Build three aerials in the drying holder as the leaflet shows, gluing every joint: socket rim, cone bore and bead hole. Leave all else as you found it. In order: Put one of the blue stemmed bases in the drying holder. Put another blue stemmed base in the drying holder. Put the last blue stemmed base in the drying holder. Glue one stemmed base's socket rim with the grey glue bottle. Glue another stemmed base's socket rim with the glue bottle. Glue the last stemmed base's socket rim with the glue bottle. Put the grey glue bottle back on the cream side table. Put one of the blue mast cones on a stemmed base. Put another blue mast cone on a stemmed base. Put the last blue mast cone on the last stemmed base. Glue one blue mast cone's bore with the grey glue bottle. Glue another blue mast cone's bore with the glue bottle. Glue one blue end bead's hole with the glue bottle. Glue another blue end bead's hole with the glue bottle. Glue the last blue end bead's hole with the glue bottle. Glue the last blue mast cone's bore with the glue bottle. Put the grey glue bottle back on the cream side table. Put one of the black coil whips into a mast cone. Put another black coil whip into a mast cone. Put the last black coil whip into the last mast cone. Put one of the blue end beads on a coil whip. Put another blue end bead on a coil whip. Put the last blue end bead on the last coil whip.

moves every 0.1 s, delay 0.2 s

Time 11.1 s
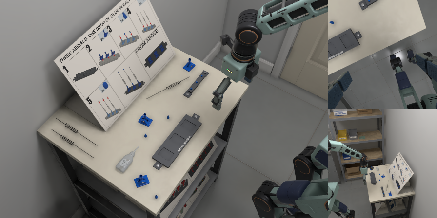C557 R550734417499600500572500569138e619611400

hold
B500501501
B501505502
B503510504
B504515506
B505519509
B506523511
B507527512
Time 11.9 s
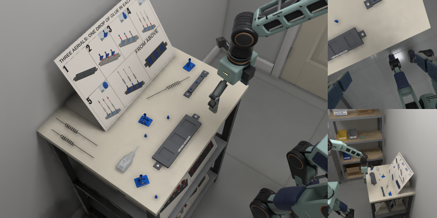C557 R545734413499600500571501570138e613611396

B508529513
B508532515
B509534516
B509536516
B509537517
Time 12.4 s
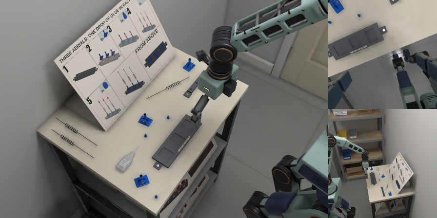C557 R530734399499600500568500574138e597611385

B509537517
B510536517
B509535516
B509534515
B508531514
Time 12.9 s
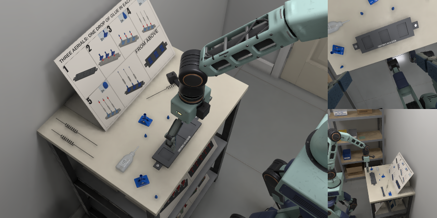C557 R511734381499600500563500578138e579611371

B507528513
B506525511
B506521510
B505517508
B503512506
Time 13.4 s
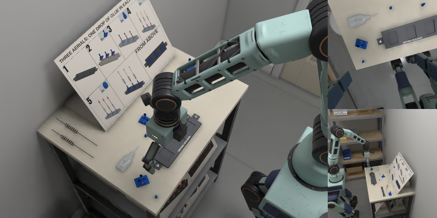C557 R497734366500600500559500581138e566611360

B502508503
hold
hold
hold
hold
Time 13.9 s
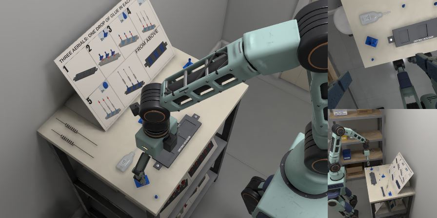C557 R492734361500600500558500582138e563611357

hold
R491508500500497500500
R481517500500493500460
R471529499499489500460
R467535499499487500460
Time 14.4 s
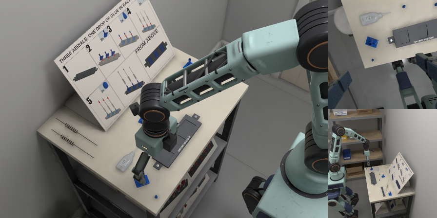C557 R490737361499600500555500584138e558614358

R479530500500491500460
R493520499500497501460
R500508500500500502460
R501501501500500501460
R500500501500500500460
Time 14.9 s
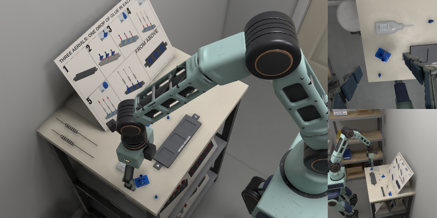C557 R480751360500600499542501591083e544621361

R500500500
hold
hold
R500511500500500500490
R500522500500499500500
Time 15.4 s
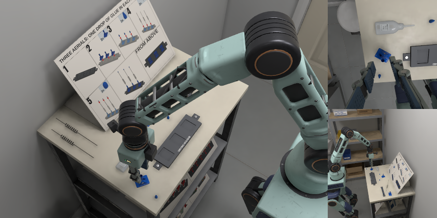C557 R480751361500600499542501591036e544621361

R501521500
R500512500
R500505500
hold
hold
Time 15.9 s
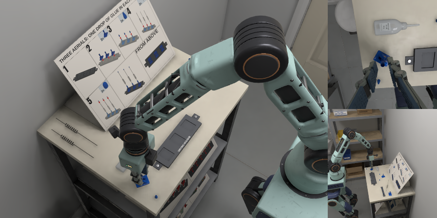C557 R480759361500600499541501591026e540625362

R500500500500500500474
hold
hold
hold
hold
